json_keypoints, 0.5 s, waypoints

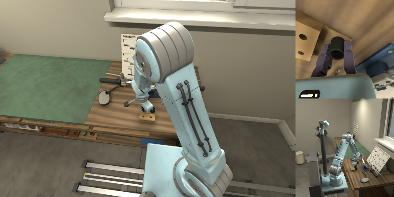R 387 270 30, 0 1 -100, 72 70 1, 28. Base. Camera 12 193 647, 58 7 -81, 12 -99 0
{"arm": {"points": [386.7, 268.9, 150.0, 369.7, 252.8, 29.8, 404.3, 286.6, 30.1]}, "base": [0.0, 0.0, 0.000]}

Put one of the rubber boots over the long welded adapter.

{"arm": {"points": [457.6, 337.1, 305.6, 440.8, 321.3, 185.5, 475.0, 354.7, 185.8]}, "base": [0.0, 0.1, 0.000]}
